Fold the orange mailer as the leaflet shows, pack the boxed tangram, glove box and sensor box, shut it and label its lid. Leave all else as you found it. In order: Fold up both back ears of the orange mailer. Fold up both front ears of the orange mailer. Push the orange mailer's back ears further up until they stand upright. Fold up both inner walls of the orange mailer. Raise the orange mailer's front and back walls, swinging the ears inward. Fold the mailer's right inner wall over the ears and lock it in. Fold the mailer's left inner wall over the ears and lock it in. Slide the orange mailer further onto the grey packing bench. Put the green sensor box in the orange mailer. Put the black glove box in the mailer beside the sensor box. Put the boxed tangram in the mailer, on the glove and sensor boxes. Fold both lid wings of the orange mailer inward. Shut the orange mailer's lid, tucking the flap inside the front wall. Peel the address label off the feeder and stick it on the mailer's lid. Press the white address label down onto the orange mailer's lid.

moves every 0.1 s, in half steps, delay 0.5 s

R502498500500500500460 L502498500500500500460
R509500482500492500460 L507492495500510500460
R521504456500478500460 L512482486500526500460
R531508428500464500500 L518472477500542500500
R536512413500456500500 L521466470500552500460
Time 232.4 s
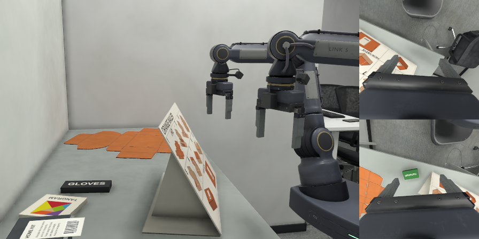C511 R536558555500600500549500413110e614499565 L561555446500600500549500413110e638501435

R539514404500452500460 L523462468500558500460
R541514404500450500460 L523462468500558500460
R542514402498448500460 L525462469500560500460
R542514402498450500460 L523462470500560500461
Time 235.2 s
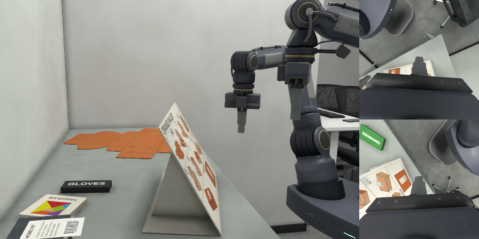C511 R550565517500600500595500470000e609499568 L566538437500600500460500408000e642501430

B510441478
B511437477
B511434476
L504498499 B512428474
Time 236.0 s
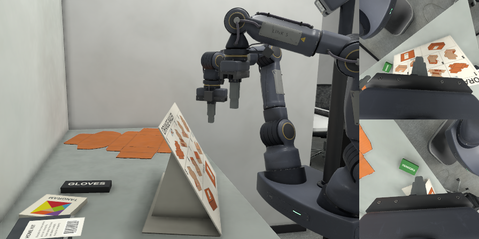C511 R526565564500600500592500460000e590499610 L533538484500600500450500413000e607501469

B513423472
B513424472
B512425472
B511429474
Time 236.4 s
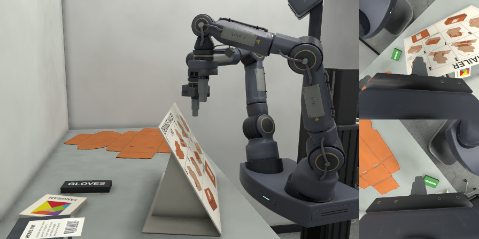C511 R512565599500600500588500453000e580499639 L513538518500600500443500418000e586501497

B511431475
B511435476
B510440478
B510443479
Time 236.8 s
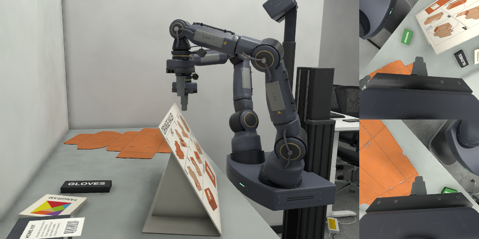C511 R501565636500600500584500446000e572499670 L496538555500600500437500422000e566501528

B509447481
B508454483
B507461486
B506466487
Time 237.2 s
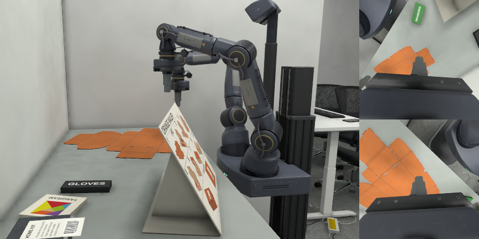C511 R494565667500600500580500440000e567499697 L483538587500600500432500427000e552501555

B505472490
B504479492
B503487495
B501494498
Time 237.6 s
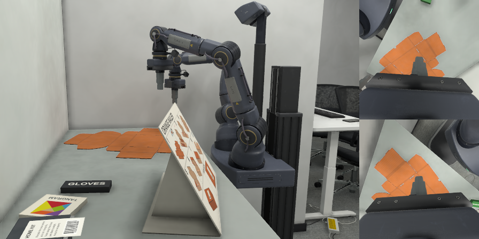C511 R491565689500600500577500437000e565499713 L476538609500600500429500430000e544501572

hold
hold
hold
hold
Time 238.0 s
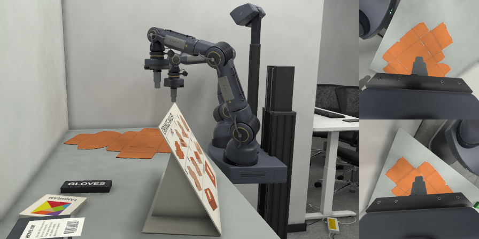C511 R489565702500600500575500434000e563499726 L472538623500600500427500432000e538501586

E505501
E525507
E557515
E592524
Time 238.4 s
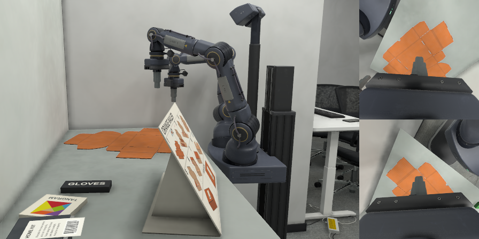C511 R489565702500600500576500434000e563499727 L472538623500600500427500432000e538501587

E619531
E633535
E630534
E610529
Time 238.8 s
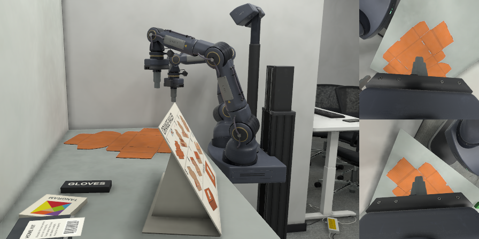C511 R489565702500600500575500434000e563499727 L472538623500600500427500432000e538501587

E576520
hold
hold
hold
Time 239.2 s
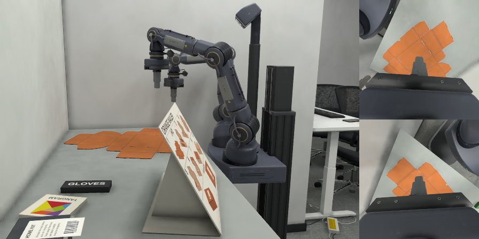C511 R489565702500600500575500434000e563499727 L472538623500600500427500432000e538501587

hold
hold
hold
R498500499 L499502496
